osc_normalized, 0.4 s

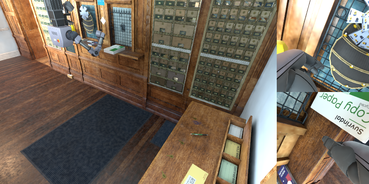R 524 -135 208, 25 94 -22, 49 -31 -81, 26, tips 55 104 74, 30 140 101, 5 150 106, -20 145 98, -44 122 85. L 584 575 345, 44 -70 -56, -84 -55 3, 96, tips 15 12 123, 26 -105 124, 5 -106 125, -16 -106 122, -39 -101 104. Base. Camera -1204 -2086 849, 69 46 -55, 56 -83 1

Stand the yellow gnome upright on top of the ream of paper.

[0.000, 0.000, 0.000, 0.000, 0.000, 0.000, 0.46, 0.000, 0.000, 0.000, 0.000, 0.000, 0.000, 0.000, 0.000, 0.000, 0.000, 0.000, 0.000, 0.000, 0.000, 0.000, 0.000, 0.000, 0.000, 0.000, 0.000, 0.000, -1.00, 0.000, 0.000, 0.000, 0.000, 0.000, 0.000, 0.000, 0.000, 0.000, 0.000, 0.000, 0.000, 0.000, 0.000, 0.000, 0.068, 0.727, 0.002]
